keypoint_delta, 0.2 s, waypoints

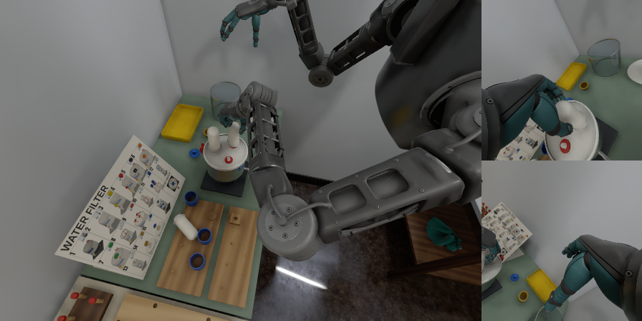R 11 385 774, -25 97 -4, -95 -25 -16, 96, tips 15 -12 123, 21 106 124, 4 106 125, -13 107 122. L -4 580 546, 2 100 0, 78 -1 -63, 49, tips 15 -14 124, 24 -79 125, 6 -79 125, -10 -41 66. Base. Camera 1638, 3 82 57, 100 -3 0

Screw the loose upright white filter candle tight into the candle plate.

R500500500t500500500r500500500 L500499501503501528495500471t500495500i500505500m500505500r500500500 B500500500
